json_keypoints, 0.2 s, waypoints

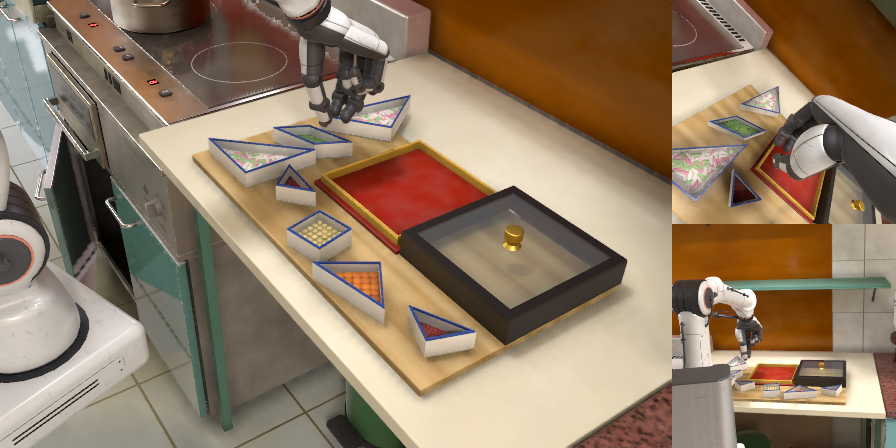R 570 -140 146, -6 0 -100, 99 -11 -6, 12, tips 21 50 176, 33 83 178, 9 83 178, -14 57 94, -31 55 85. Base. Camera -262 -807 709, 63 50 -59, 62 -78 1
{"arm": {"points": [576.8, -140.3, 265.5, 554.3, -138.1, 146.6, 586.0, -141.7, 144.8], "thumb": [21.1, 49.9, 176.2], "index": [33.2, 83.0, 177.6], "middle": [8.6, 83.5, 177.9], "ring": [-14.3, 57.2, 94.1], "little": [-30.6, 55.4, 84.9]}, "base": [0.0, 0.0, 0.000]}

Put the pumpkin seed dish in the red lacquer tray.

{"arm": {"points": [624.9, -89.1, 225.5, 602.5, -87.8, 106.5, 634.6, -89.0, 104.8], "thumb": [21.7, 49.1, 176.8], "index": [33.5, 83.2, 177.3], "middle": [8.6, 83.2, 178.2], "ring": [-13.4, 57.2, 93.7], "little": [-29.9, 55.1, 84.3]}, "base": [-0.8, -0.4, 0.000]}
